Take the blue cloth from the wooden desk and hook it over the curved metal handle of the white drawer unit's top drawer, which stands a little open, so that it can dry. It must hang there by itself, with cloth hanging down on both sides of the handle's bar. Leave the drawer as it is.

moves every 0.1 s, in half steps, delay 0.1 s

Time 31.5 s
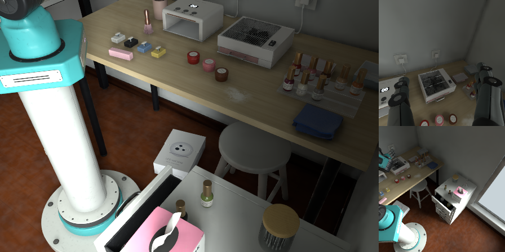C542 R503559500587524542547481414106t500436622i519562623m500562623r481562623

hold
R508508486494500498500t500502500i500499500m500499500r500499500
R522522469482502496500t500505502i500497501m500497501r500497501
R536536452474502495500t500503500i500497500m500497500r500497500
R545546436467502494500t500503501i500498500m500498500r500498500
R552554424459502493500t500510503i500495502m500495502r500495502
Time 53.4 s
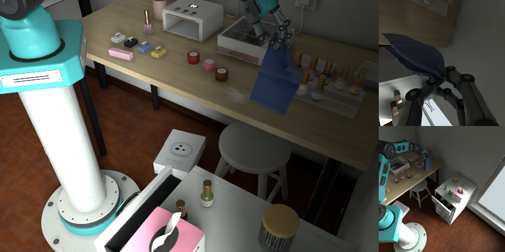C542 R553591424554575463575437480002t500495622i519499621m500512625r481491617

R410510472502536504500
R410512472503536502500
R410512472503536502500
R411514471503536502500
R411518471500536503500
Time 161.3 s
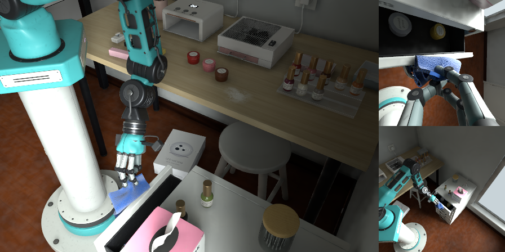C542 R458667382487576436455438435000t500501619i519496620m500515626r481491617

R500488497
R498476493
R496472492
R495474491500502500500
R496474489
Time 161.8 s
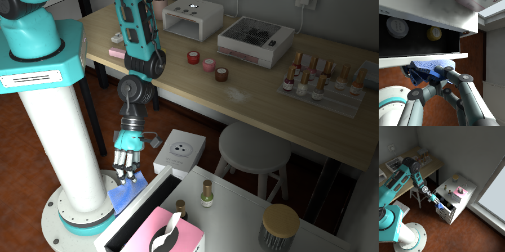C542 R458662381487576436455438435000t500501619i519496620m500515626r481491617

R496474486500502500500
R497476485503504500500
R498476483503504500500
R498476483503504500500
R498476483504504498500
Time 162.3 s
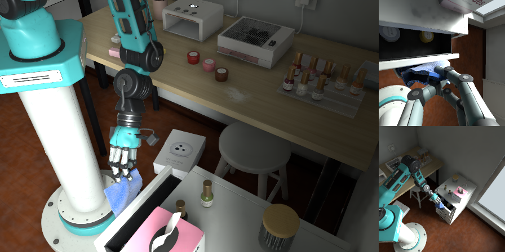C542 R457655377485577438453439436000t500501619i519495620m500515626r481491617

R498476483504504498500
R497478485503504500500
R499488492
R500496497
hold
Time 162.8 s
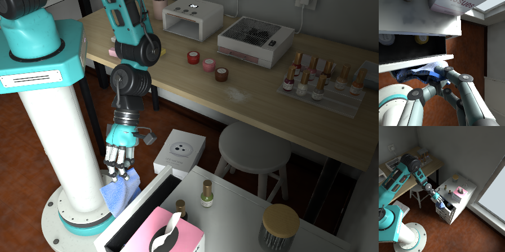C542 R456650374484579440451442436000t500501619i519495620m500515626r481491617

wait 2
R499494502
R497488500
R498486499
R500488500
R499488502
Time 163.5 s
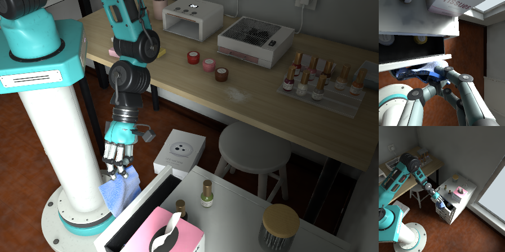C542 R456647374484579440450441436000t500501619i519495620m500515626r481491617

R499486502
R497486500
R497488500
R500492500
hold
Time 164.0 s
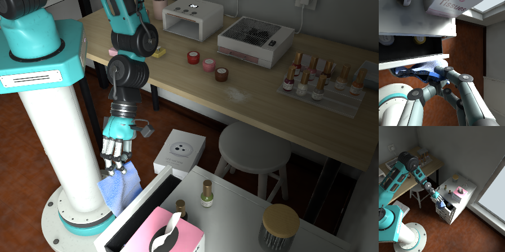C542 R456644374484579440450442436000t500501619i519495620m500515626r481491617

R500500500
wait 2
R501498508
R504496518499500502500
R507494521498498503500
R507496521498498503500
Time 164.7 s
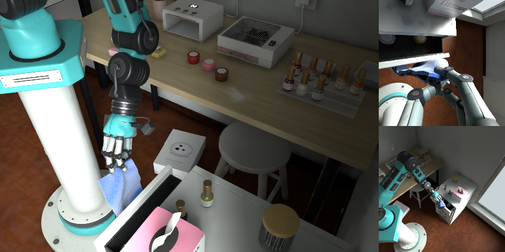C542 R456643376484578440451441436000t500501619i519495620m500515626r481491617

R505496519498498503500
R504496521496498505500
R504496521
R507496521498498503500
R505494519498498503500
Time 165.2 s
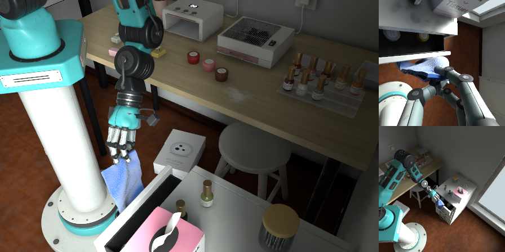C542 R457642381482576438454438437000t500501619i519495620m500515626r481491617

R504496521498498503500
R504496521496498505500
R505496519
R504496511499500502500
hold
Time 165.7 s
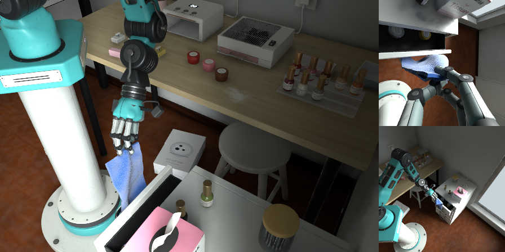C542 R459641387481574435457435438000t500501619i519496620m500515626r481491617

R500500500
hold
R498502499
R496504489500500497500
R493508479501500496500
R492510478502500494500
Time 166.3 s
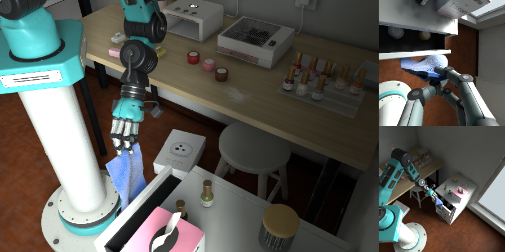C542 R459641386481574435457435438000t500501619i519496620m500515626r481491617

R492508478502500494500
R493508477502500494500
R493510477502500494500
R493510477502500494500
R492510478502500494500
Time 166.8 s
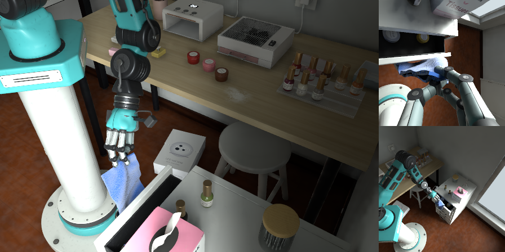C542 R456644380485576437453438437000t500501619i519496620m500515626r481491617

R494516482
R496520489501498498500
R498524496499498502500
R500524503498498503500
R503526505
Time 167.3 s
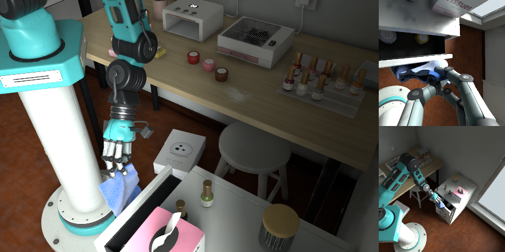C542 R455649376487577437452440436000t500501619i519496620m500515626r481491617

R503526505499498502500
R501524508
R503522510499498502500
R503524512
R503522512
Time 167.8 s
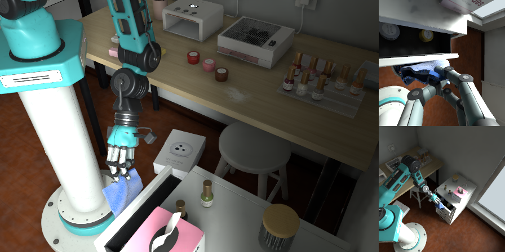C542 R456656378487576436455438436000t500501619i519496620m500515626r481491617

R503522512
R504520514
R504514508
hold
hold
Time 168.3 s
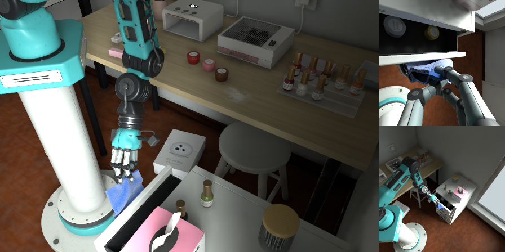C542 R457661381487576436455438436000t500501619i519496620m500515626r481491617

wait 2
R499506504
R498512509
R497514510
R497514510502500501500
R501514508
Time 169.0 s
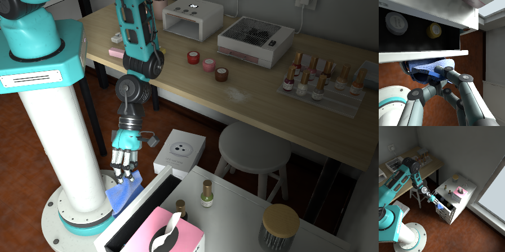C542 R456664383487576436455438436000t500501619i519496620m500515626r481491617

R502514507
R503514505
R505516504
R506516502
R506514502
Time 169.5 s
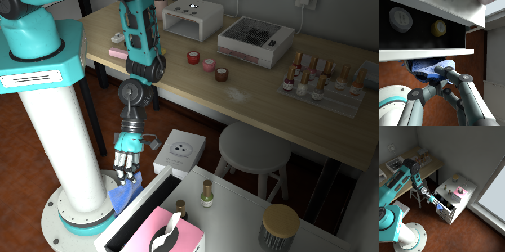C542 R457668384487576436455438435000t500501619i519496620m500515626r481491617

hold
R500502500
hold
hold
hold
